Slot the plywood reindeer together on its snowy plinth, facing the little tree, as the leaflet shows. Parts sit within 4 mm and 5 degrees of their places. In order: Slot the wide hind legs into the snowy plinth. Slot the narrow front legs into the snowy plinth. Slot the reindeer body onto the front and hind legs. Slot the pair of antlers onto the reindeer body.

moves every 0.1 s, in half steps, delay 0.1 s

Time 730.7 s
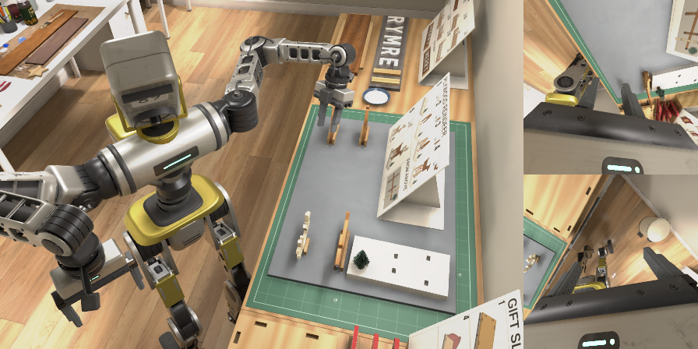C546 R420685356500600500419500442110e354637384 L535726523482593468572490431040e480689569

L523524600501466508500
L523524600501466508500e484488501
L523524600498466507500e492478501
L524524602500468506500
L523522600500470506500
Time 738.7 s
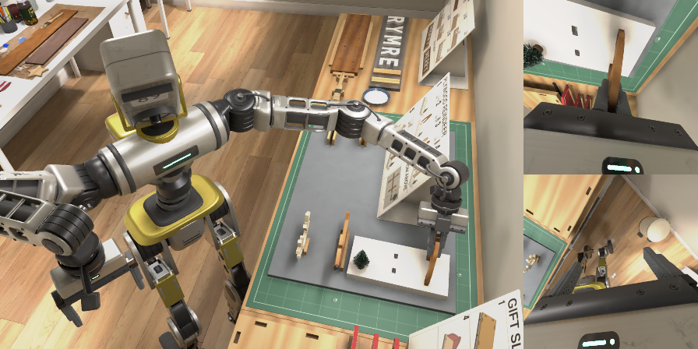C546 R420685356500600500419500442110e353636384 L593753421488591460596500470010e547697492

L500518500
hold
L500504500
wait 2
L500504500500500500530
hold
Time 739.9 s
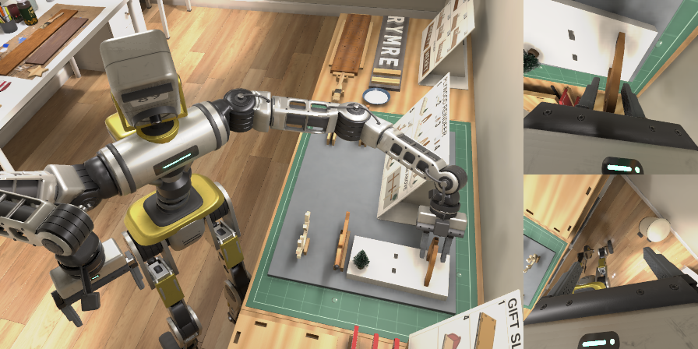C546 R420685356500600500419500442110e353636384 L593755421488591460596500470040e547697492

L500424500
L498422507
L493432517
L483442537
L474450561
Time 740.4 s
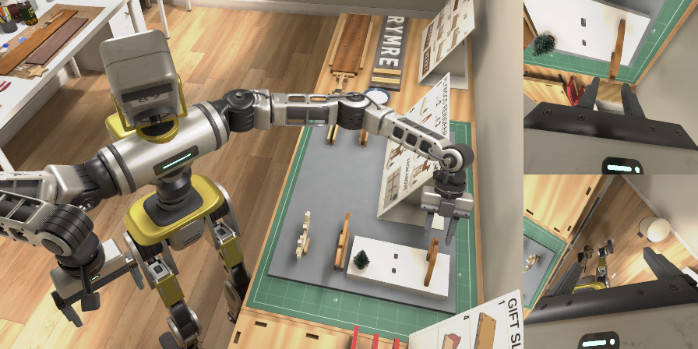C546 R420685356500600500419500442110e353636384 L593737423488591460596500471040e548691496

L466458581
L460466594
L458472601
L461480604
L465486604501500502500
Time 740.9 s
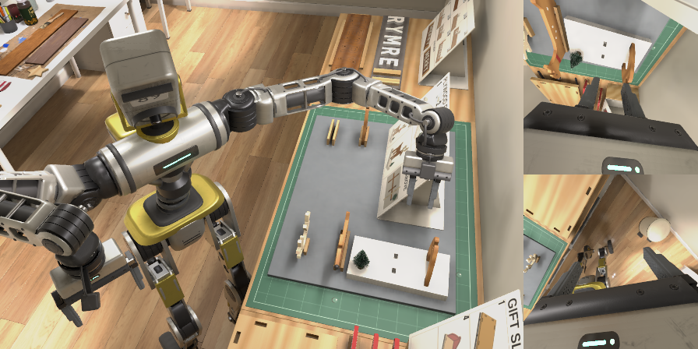C546 R420685356500600500419500441110e353636384 L584726444489591460596499471040e544687521

L470492607
L477498609501498502500
L482504609
L486508610e444498567
L489512611
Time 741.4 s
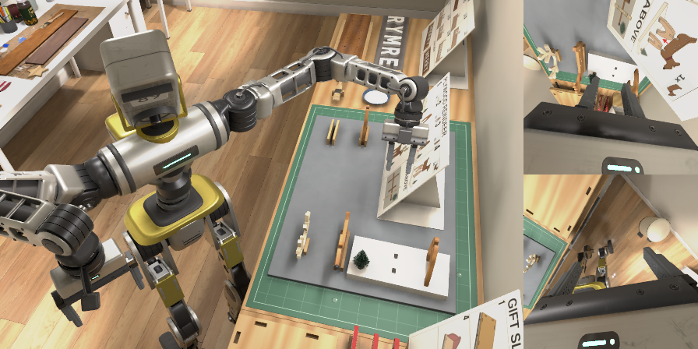C546 R420685356500600500419500442110e353636384 L576724473489591460596500472040e530684544

L493516610
L495518611500500500500
L497518611
L496518609500498500500
L496520609e462506525
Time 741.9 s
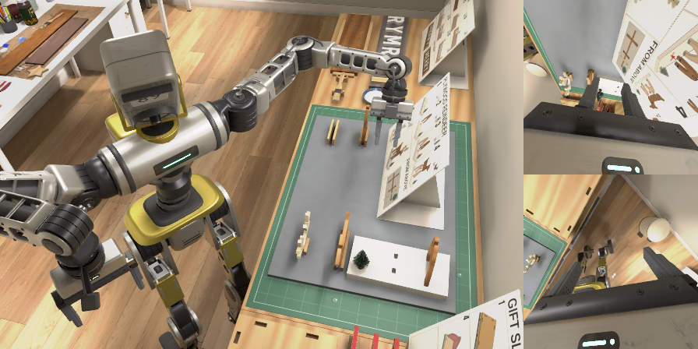C546 R420685356500600500419500442110e353636384 L574729505489591459596499472040e513683558

L496520609
L497520611
L497518611
L496518609
L496518609
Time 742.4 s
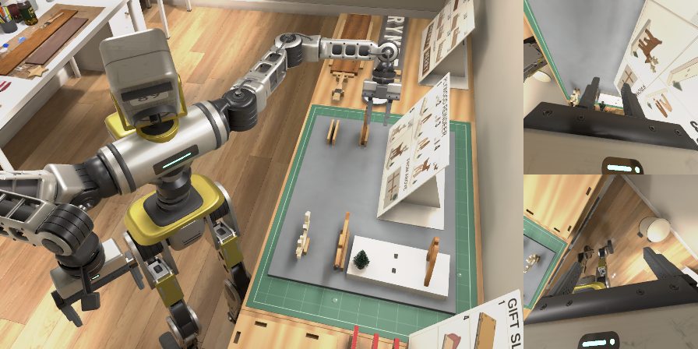C546 R420685356500600500419500442110e353636384 L573733532489591459596500473040e507684562

L496518602
L497516592500498500500
L498514575
L499510555e518508492
L501506534e513510494
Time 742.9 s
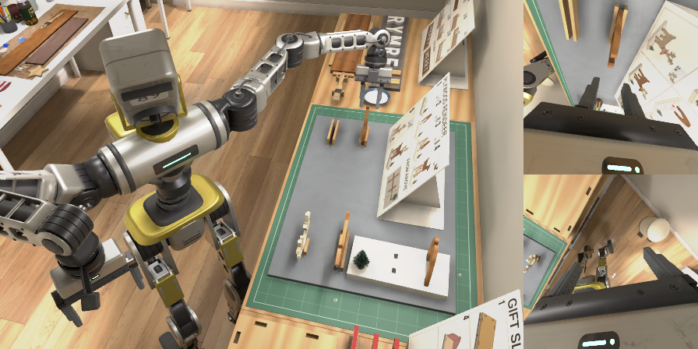C546 R420685356500600500419500442110e353636384 L572738559489590458597500474040e510685560

L501502515
hold
hold
L499530498
L499560498
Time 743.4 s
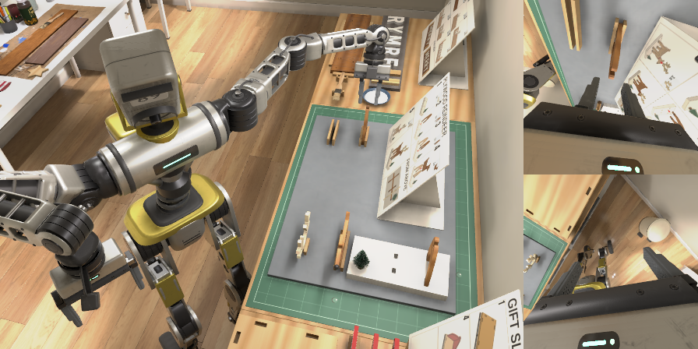C546 R420685356500600500419500441110e353636384 L572739562489591459597500474040e510686560

L501574497
L502570499502500499500
L500554500
L500536500
L500518500
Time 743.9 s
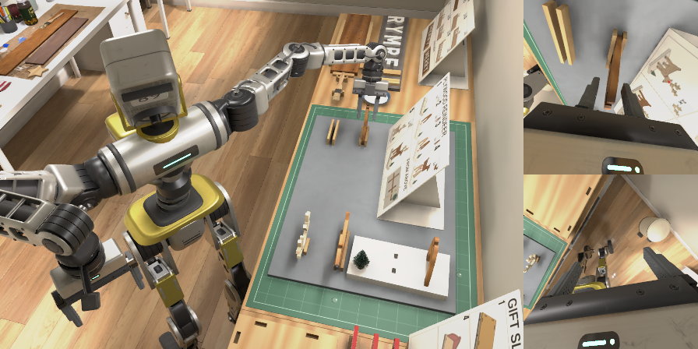C546 R420685356500600500419500441110e353636384 L572755562489591459596500474040e512691559

hold
hold
hold
hold
L500500500501500502460
hold
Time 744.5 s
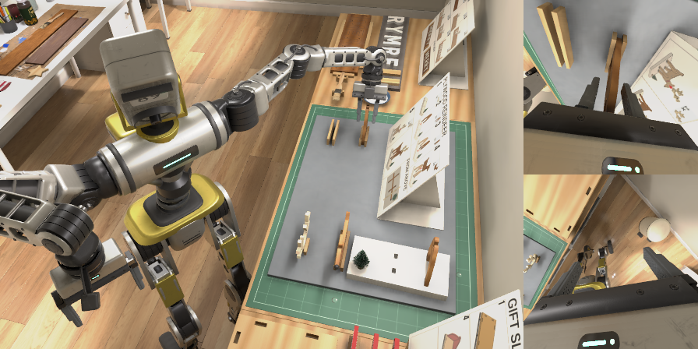C546 R420685356500600500419500441110e353636384 L572757562489591460596500474040e512692559

L500500500
hold
L500496500
L500476500
L500454500
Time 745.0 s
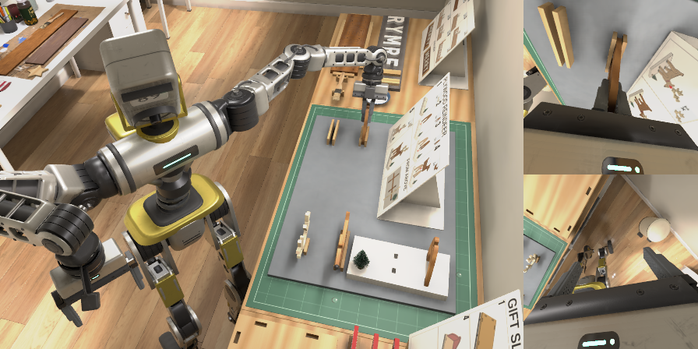C546 R420685356500600500419500441110e353636384 L572757562489591460596500474010e512692559

L497434499
L497422492
L496422482e482478510
L492428471498502501500
L487436456
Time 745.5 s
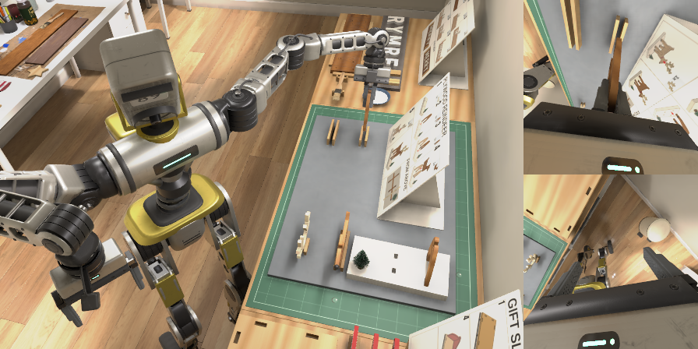C546 R420685356500600500419500442110e353636384 L571736558489591460596500473010e508685561

L483444442
L479454425
L477464413
L478476402
L480484395
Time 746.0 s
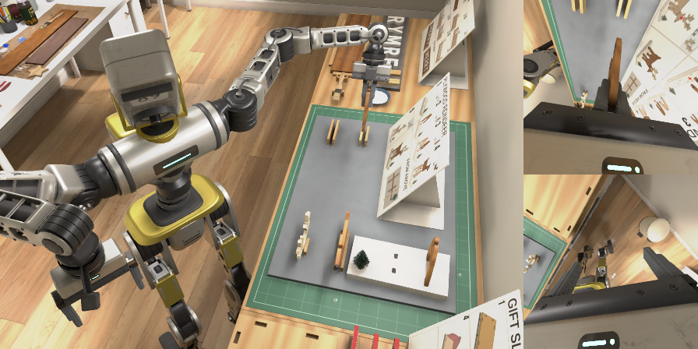C546 R420685356500600500419500442110e353636384 L566726541488591460596500473010e501681564

L483490392500502500500
L488496390e513508496
L497504389e530508488
L501510390e539504483
L506516391
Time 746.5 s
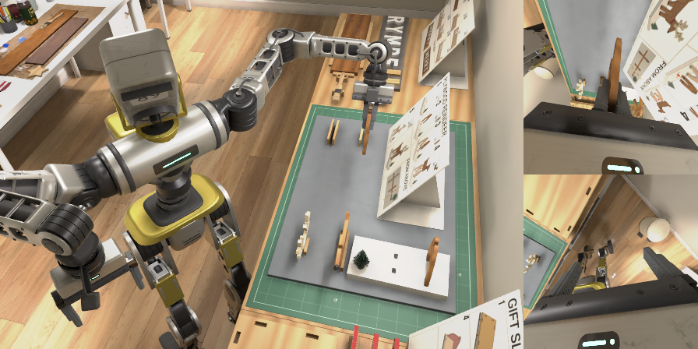C546 R420685356500600500419500442110e353636384 L563725509488591460596501472010e506681562

L510518391497502499500
L512520392
L512522392
L512524392500500500500
L513524394
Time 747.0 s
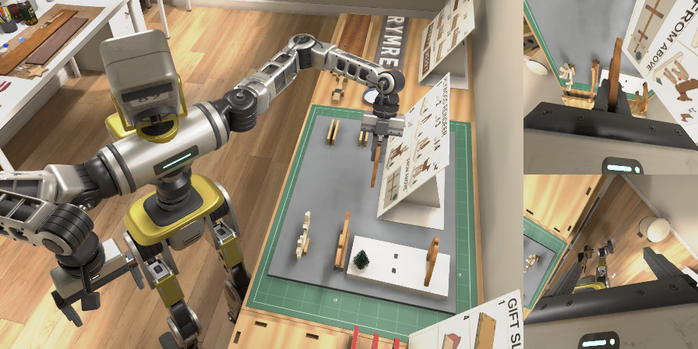C546 R420685356500600500419500441110e353636384 L566731480488591460596500471010e522682552

L515524394
L514524392
L512524392
L513524394499502498500
L514526396
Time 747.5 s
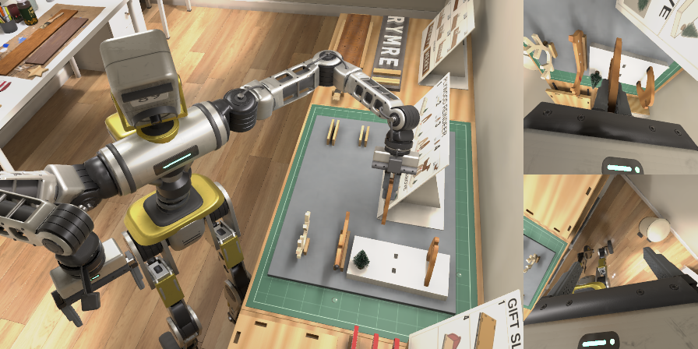C546 R420685356500600500419500441110e353636384 L570737454487591460596501471010e535686538

L512530399
L512532410e532516424
L509534425e524510433
L506534449
L505532471
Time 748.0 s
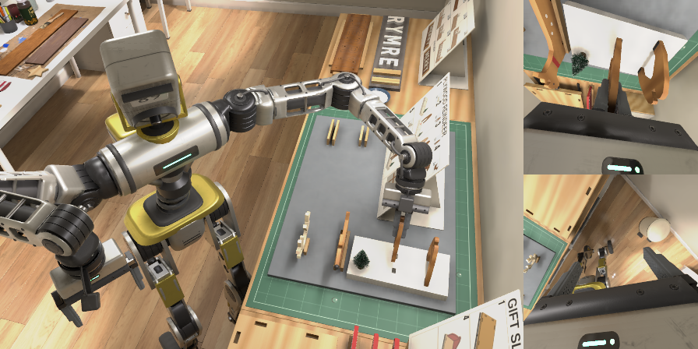C546 R420685356500600500419500442110e353637384 L573746429487591460595500470010e545692514

L503522489
hold
L500502500
hold
hold
hold
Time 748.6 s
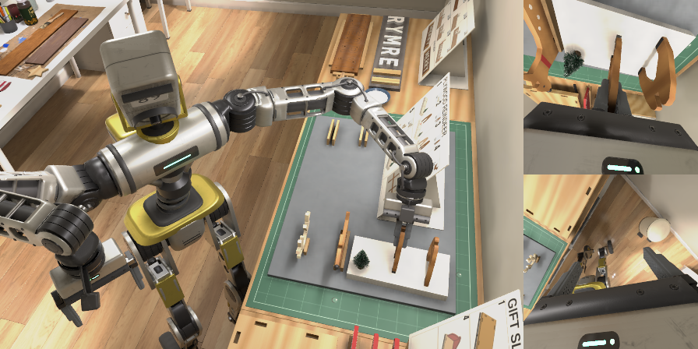C546 R420685356500600500419500441110e353637384 L573749427488591460595500470010e546693513

L501504502
L499508503
L498512501
L500514500
L500518500
L500520500
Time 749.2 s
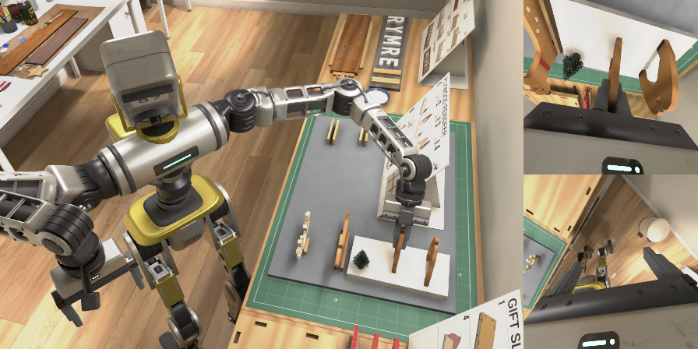C546 R420685356500600500419500441110e354637384 L573751428488591460595500470010e546693513

L500520500
L500518500
L500510500
hold
hold
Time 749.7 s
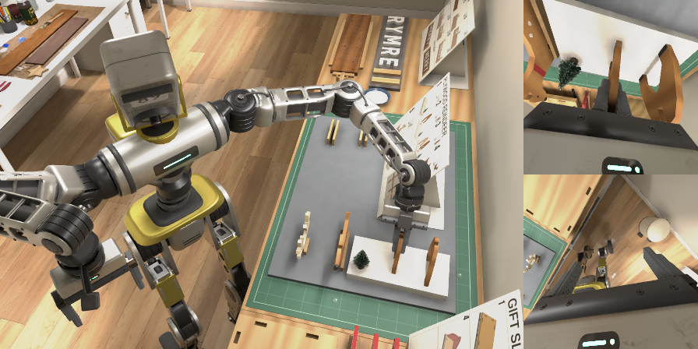C546 R420685356500600500419500442110e354637384 L573755428488591460595500470010e546694512

L500504500501500502520
hold
hold
hold
L500496500
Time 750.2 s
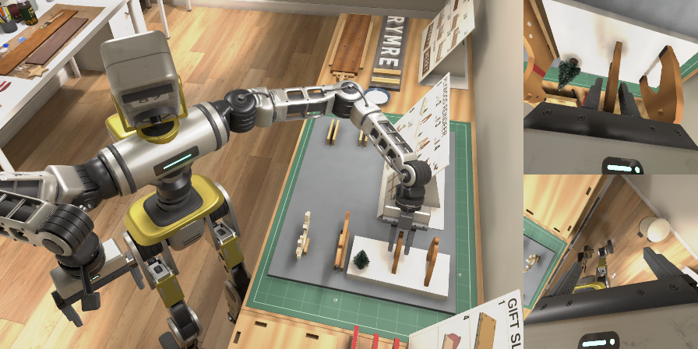C546 R420685356500600500419500441110e354637384 L573756428487591460596501470030e546695512

L500476500
L500452500
L500430500
L498422501
L493428504504500499500
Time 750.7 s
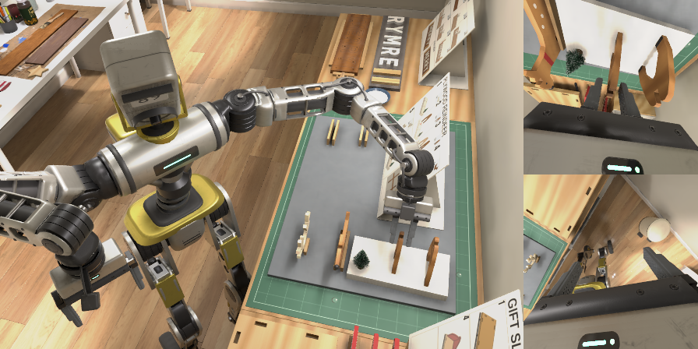C546 R420685356500600500419500442110e354637384 L573745427487591460595500470030e546692513

L485446511509500497500
L468476523513500496500
L448506534517500494500
L436536542523498494500
L429556547527498493500
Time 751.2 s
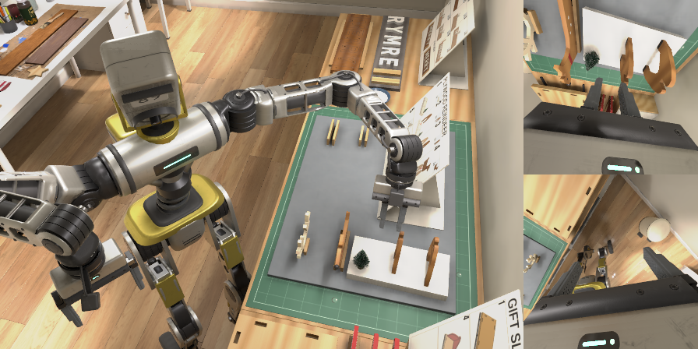C546 R420685356500600500419500441110e354637384 L562739435492596473596500471030e544689518

L428568549529498492500
L430568549527498493500
L436562542525498494500
L446554535521498493500
L458542527513498496500
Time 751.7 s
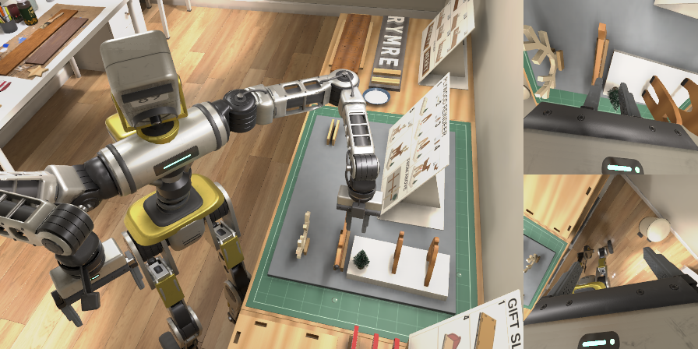C546 R420685356500600500419500442110e354637384 L546754445498600494596500473030e543691520

L469530521508500499500
L483516512504500501500
hold
hold
hold
L502528499
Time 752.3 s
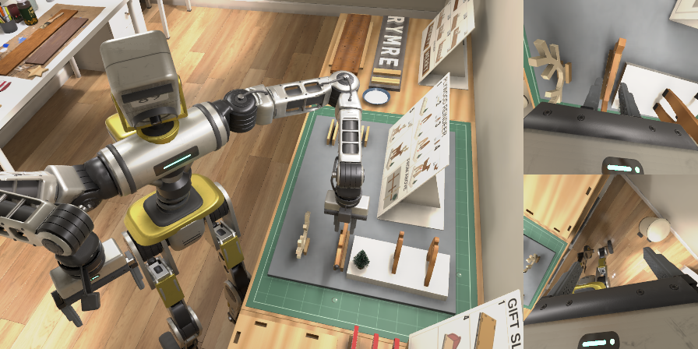C546 R420685356500600500419500441110e354637384 L541760449500600500596500473030e543692520

L502554499e503508489
L500556500502500499500e504508486
L500536500
L498518501
hold
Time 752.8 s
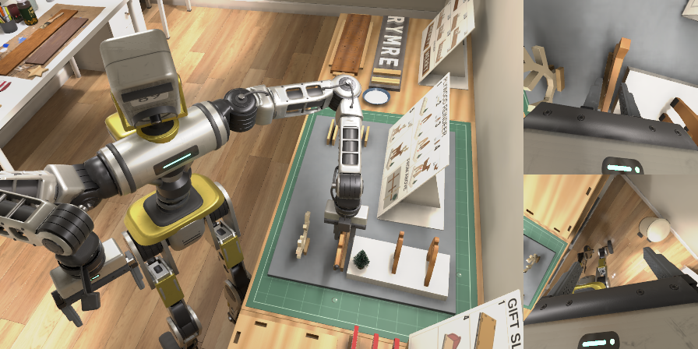C546 R420685356500600500419500442110e353636384 L541770449500600501596500473030e544694518

L500500500
hold
L500500500500500500470
hold
hold
hold
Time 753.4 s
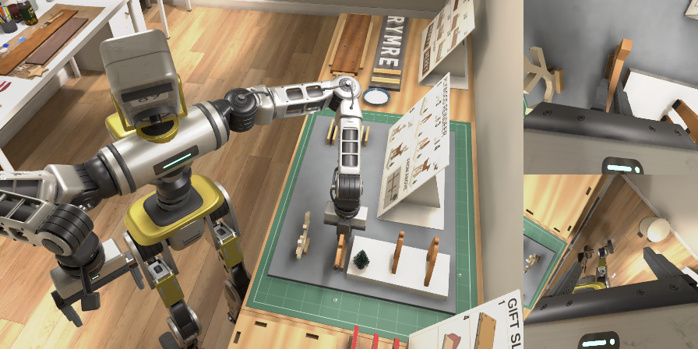C546 R420685356500600500419500442110e353636384 L541770449500600500596500473009e544694518

L500496500
L500476500
L502454499500502500500
L504436499500516500500
L505428496500530500500
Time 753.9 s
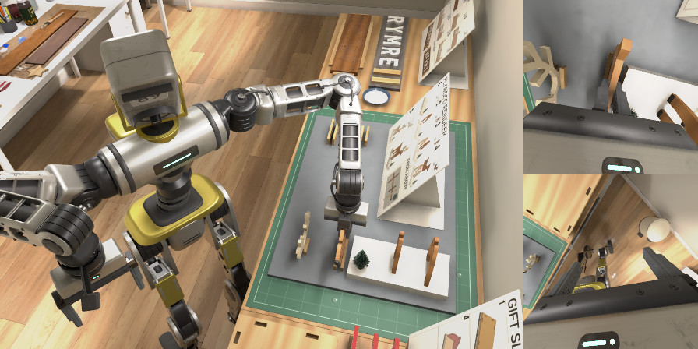C546 R420685356500600500419500442110e353636384 L541762449500600500595500469009e544692519

L509428495500536500500
L513434494500536500500
L518440490500538500500
L521446489500538500500
L525452487500538500500
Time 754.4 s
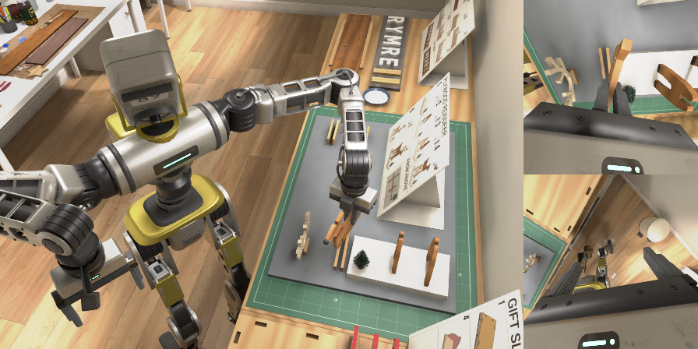C546 R420685356500600500419500441110e353636384 L544746447500600500581500441009e544690520

L528454484500538500500
L532458483500538500500
L534462482500536500500
L536464482500536500500
L535468480500538500500e508488474
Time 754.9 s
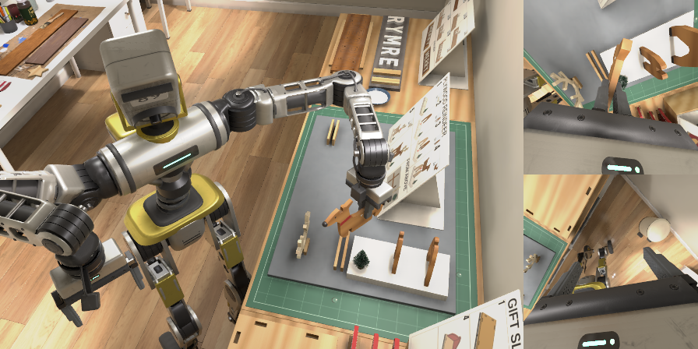C546 R420685356500600500419500441110e353636384 L554734442500600500554500416009e546688514

L539472478500538500500e508488472
L542474480500538500500e502490470
L543476477500538500500
L545480477499538498500
L549486475499538498500
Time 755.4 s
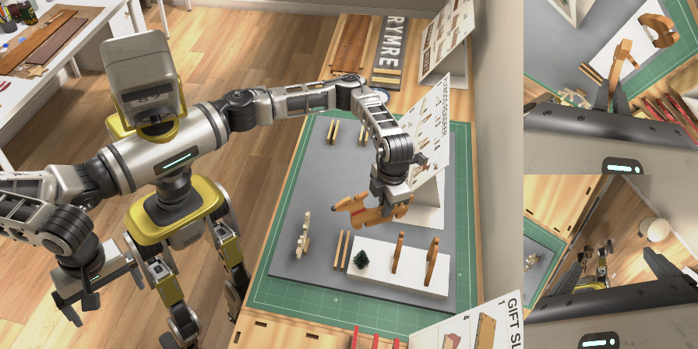C546 R420685356500600500419500441110e353636384 L565727437500600500521500402009e547685505

L551492475500538500500
L550498473500538500500
L554504471499538498500
L556508471499536498500
L556514471500536500500
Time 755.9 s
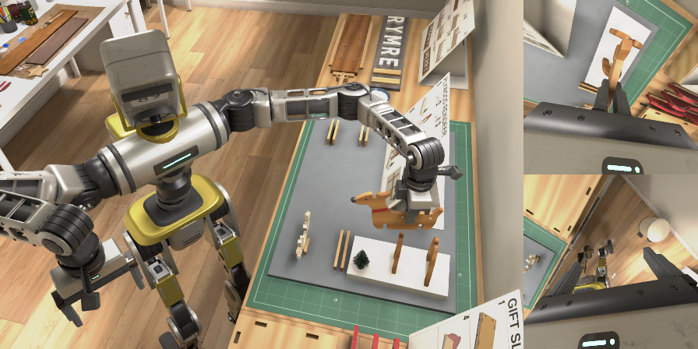C546 R420685356500600500419500441110e353636384 L577727430500600500490500401009e548685496

L547518476500530500500
L532520483499522498500
L516514492
hold
hold
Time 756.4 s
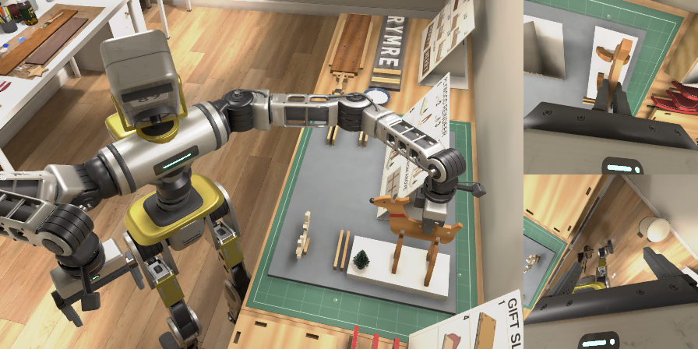C546 R420685356500600500419500441110e353636384 L586731426501600500471500404009e547685486

hold
L500502500
L500508500501502502500
L500514500
L498518501
L498526501
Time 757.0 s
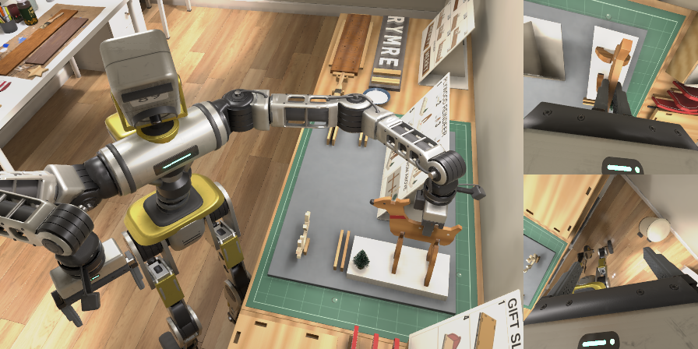C546 R420685356500600500419500441110e353636384 L586733425500600500470500405009e547686486

L500532500
L500538500
L500540500
L500534500
L500526500
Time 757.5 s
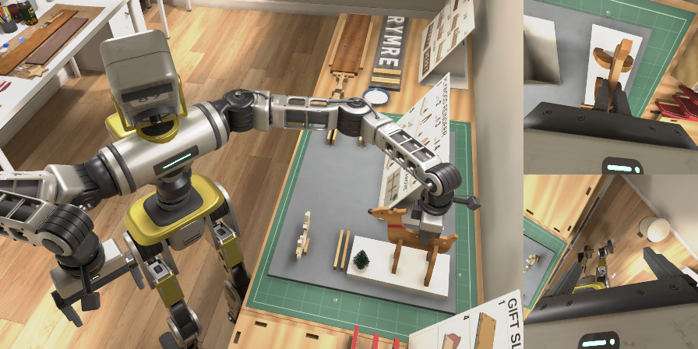C546 R420685356500600500419500441110e353636384 L586742426500600500470500405009e547689486

L500512500
hold
hold
L500504500500500500527
hold
hold
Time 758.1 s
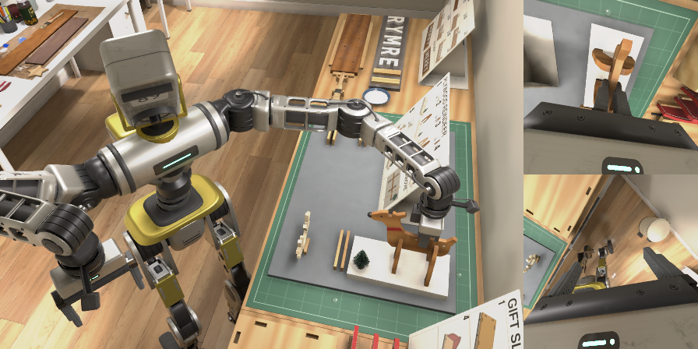C546 R420685356500600500419500441110e353636384 L586744426500600500470500405011e547691486

hold
L500494500
L500476500
L499456503500498500500
L497450516500492500500
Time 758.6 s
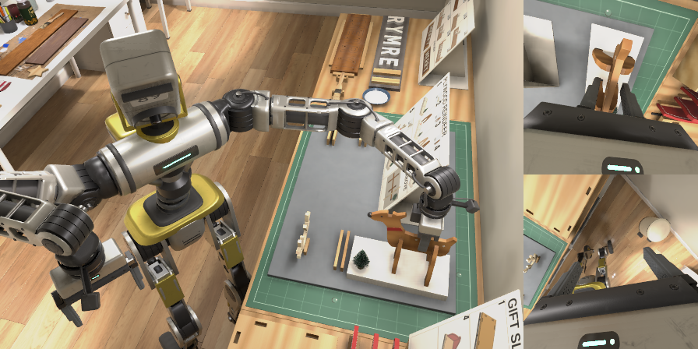C546 R420685356500600500419500442110e353636384 L586742426500600500470500405036e547689487

L497454535500486500500
L493466561500476500500
L489474580500468500500
L487480589500464500500
L485482587500464500500
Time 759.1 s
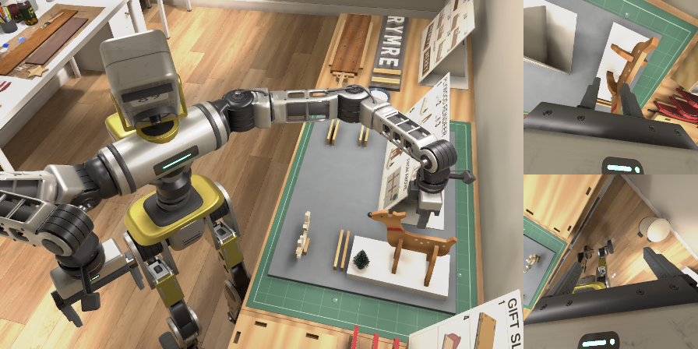C546 R420685356500600500419500441110e353636384 L585732437501600500486500401036e548687499

L481488582501462502500
L474492578501462502500
L463498567501464502500
L453504556500464500500
L444512540500464500500
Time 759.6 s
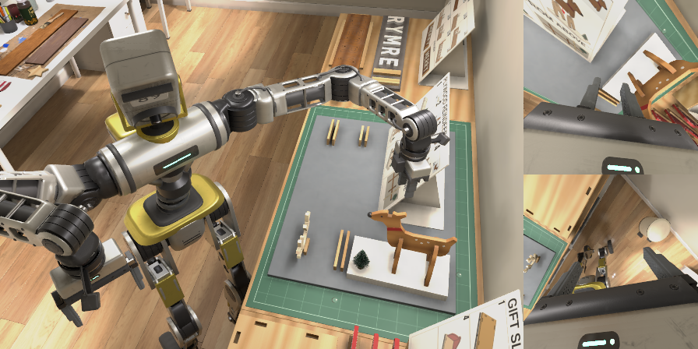C546 R420685356500600500419500441110e353636384 L578729459500600500521500402036e543686521

L436516528501464502500
L431520515501462502500
L430522505501462502500
L427526497501462502500
L427528491500462500500
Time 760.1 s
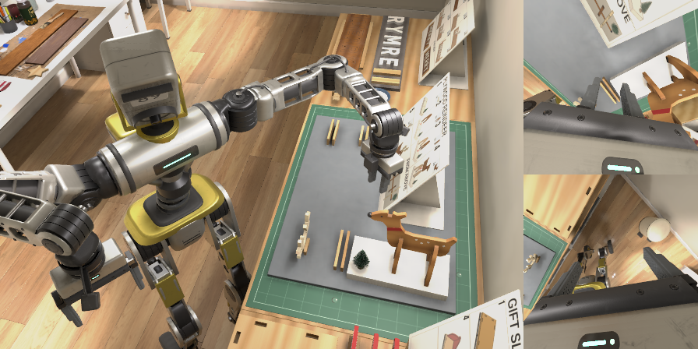C546 R420685356500600500419500442110e353636384 L561734465500600500552500415036e538686533

L429528488500462500500
L428526486501462502500
L426528487501462502500
L423530486500462500500
L419530485498460501500
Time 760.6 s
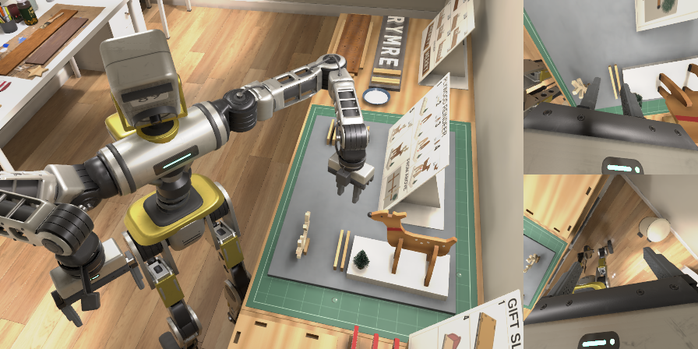C546 R420685356500600500419500442110e353636384 L542741462500600501578500438036e537687534

L417530486498462501500
L419530485500464500500
L426528487500468500500e520508464
L441522488501476502500e518504465
L459514491501484502500
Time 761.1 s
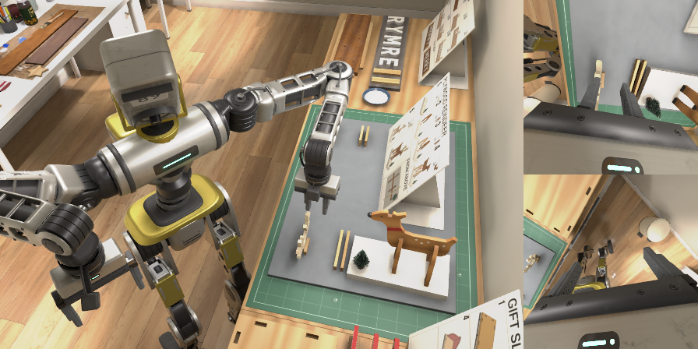C546 R420685356500600500419500441110e353636384 L519750458500600500595500468036e542689525

L477508495500492500500
hold
hold
hold
L500534500
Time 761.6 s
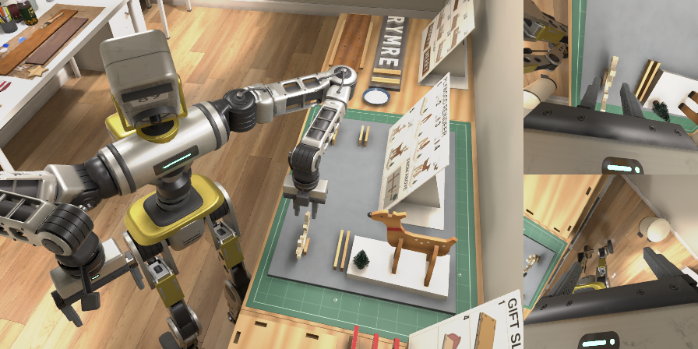C546 R420685356500600500419500441110e353636384 L515751457500600500596500473036e542690523

L500568500
L500582500
L500576500498500501500
L500558500
L500538500
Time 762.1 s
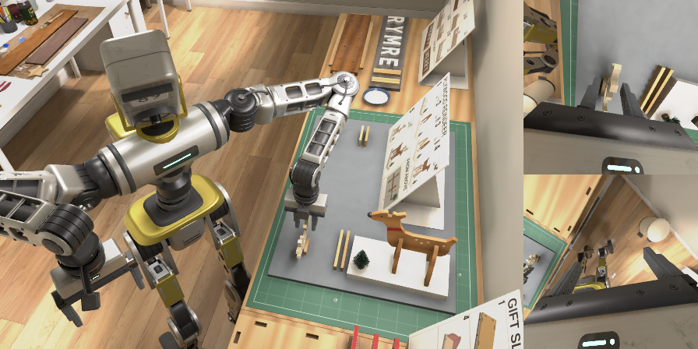C546 R420685356500600500419500441110e353636384 L515768457500600500596500473036e543695521

L502518499
L500506500
hold
hold
L500500500500500500464
hold
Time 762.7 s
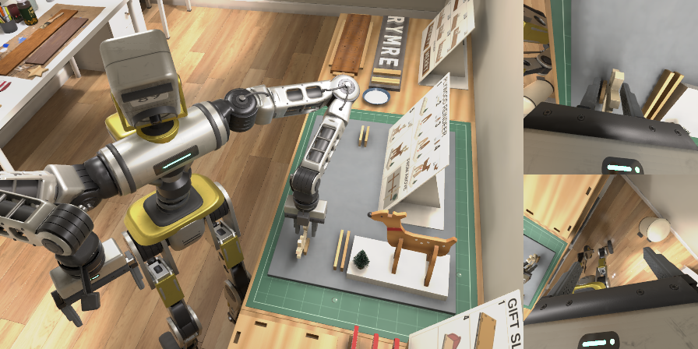C546 R420685356500600500419500441110e353636384 L515772457500600500596500473036e543696520

hold
hold
L500496500
L500478500
L502454499
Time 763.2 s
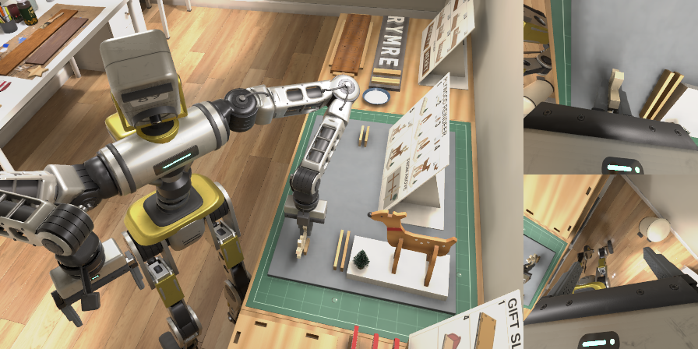C546 R420685356500600500419500441110e353636384 L515771457500600500596500473010e543695521

L506434498
L513420496
L527412491500502500500
L536408488
L546408485
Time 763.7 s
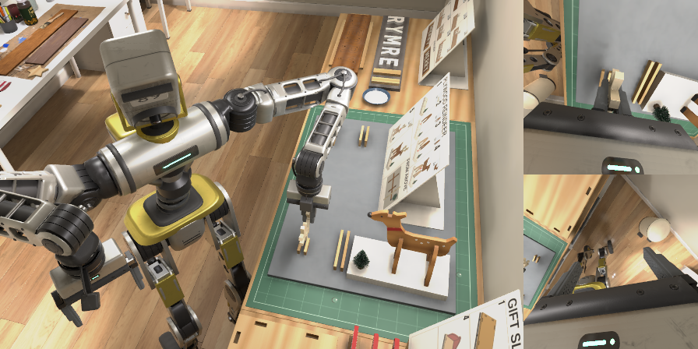C546 R420685356500600500419500442110e353636384 L518754456500600499596500473010e542691524

L551412483
L557416481500502500500
Re500500500 L561418480e506480481
L564422478
L568426477502502499500
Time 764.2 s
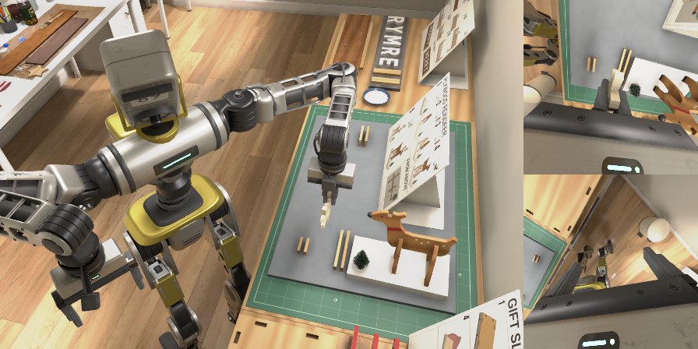C546 R420685356500600500419500441110e353636384 L533728451500600499596500472010e543685521

L574432475
L578438474
L582446473
L583456472499502498500
L578472474
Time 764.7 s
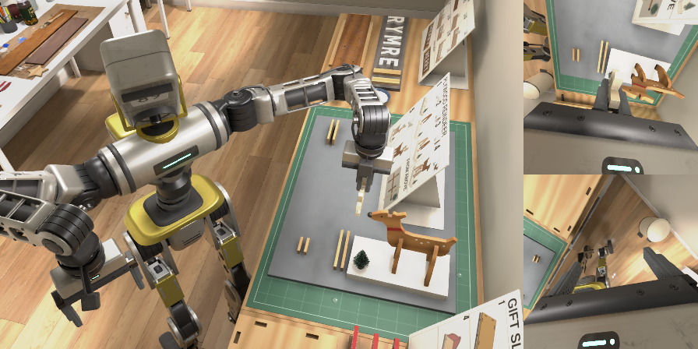C546 R420685356500600500419500441110e353636384 L554711444499600500596501471010e546681510

L566490478
L548508486
L529520492
L511518496
hold
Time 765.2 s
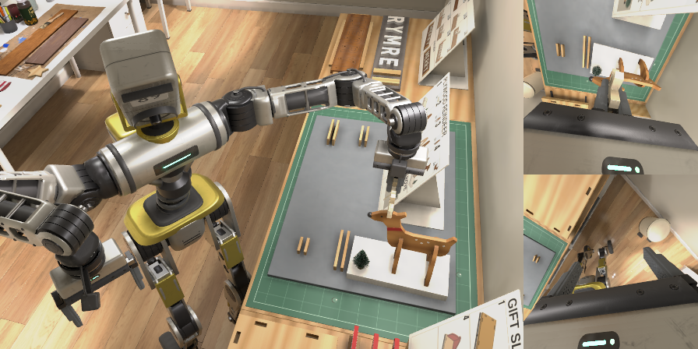C546 R420685356500600500419500441110e353636384 L567710440500600500595500470010e547681505

hold
hold
L501504502
L501510502498502501500
L500514500
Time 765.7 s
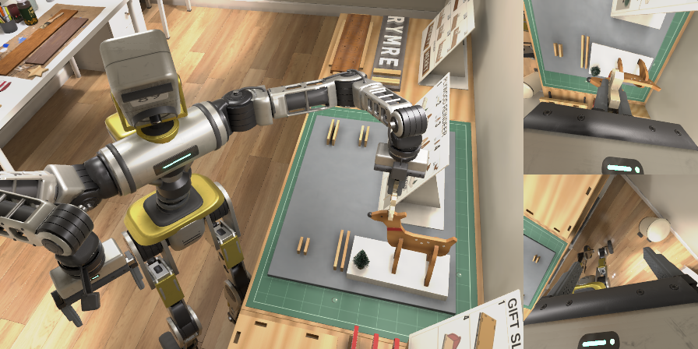C546 R420685356500600500419500442110e353636384 L567712440500600500595500470010e547681505

L500516500
L500522500
L500528500
L500526500
L500522500
